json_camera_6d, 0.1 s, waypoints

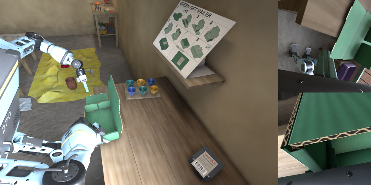R -188 273 786, 41 54 73, -33 -66 67, 9. L -406 -16 1060, 27 94 21, 42 8 -90, 0. Base. Camera 1553, 6 -72 -69
{"right": {"position": [-0.188, 0.273, 0.786], "rotation": [-0.850, 0.518, 0.097, -0.328, -0.664, 0.672], "gripper": 0.009}, "left": {"position": [-0.406, -0.016, 1.060], "rotation": [0.865, -0.332, 0.376, 0.422, 0.077, -0.903], "gripper": 0.000}, "base": [0.000, 0.000, 0.000]}

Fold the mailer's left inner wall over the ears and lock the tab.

{"right": {"position": [-0.187, 0.282, 0.794], "rotation": [-0.844, 0.525, 0.111, -0.323, -0.662, 0.677], "gripper": 0.004}, "left": {"position": [-0.405, -0.008, 1.063], "rotation": [0.862, -0.329, 0.385, 0.431, 0.077, -0.899], "gripper": 0.000}, "base": [0.000, 0.000, 0.000]}
